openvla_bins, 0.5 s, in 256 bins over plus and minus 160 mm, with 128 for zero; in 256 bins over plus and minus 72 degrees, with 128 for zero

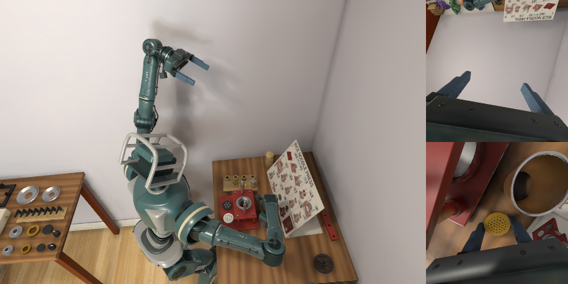R 292 419 1506, 10 67 73, 68 -59 44, 55. L -54 -257 1082, 86 51 -6, 42 -63 65, 110. Base. Camera 2212, -10 -67 -73

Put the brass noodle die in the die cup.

113 84 87 129 135 135 104 128 128 128 128 128 128 255 128 128 128
